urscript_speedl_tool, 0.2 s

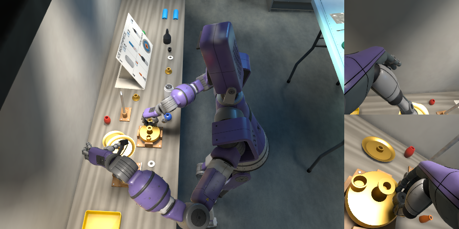R -96 1451 998, 1 100 0, -97 0 26, 26, tips 14 23 124, 25 64 126, 6 65 126, -10 40 58. L -246 1047 617, -2 64 77, 100 0 3, 96, tips 15 12 123, 21 -106 124, 4 -106 125, -13 -107 122. Base. Camera 1522, 1 81 59, 100 -2 0

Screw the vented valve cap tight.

speedl(in_tool([0.002, -0.002, 0.000, 0.03, 0.00, -2.14]), a=5) # right
rq_move(164) # right
set_thumb([0.000, 0.000, 0.000]) # right
set_index([-0.003, 0.013, -0.001]) # right
set_middle([0.000, 0.012, -0.002]) # right
set_ring([0.000, 0.000, 0.019]) # right
speedl(in_tool([0.000, 0.000, 0.000, 0.00, 0.00, 0.00]), a=5) # left
rq_move(0) # left
set_thumb([0.000, 0.000, 0.000]) # left
set_index([0.000, 0.000, 0.000]) # left
set_middle([0.000, 0.000, 0.000]) # left
set_ring([0.000, 0.000, 0.000]) # left
set_base([0.000, 0.000, 0.00])
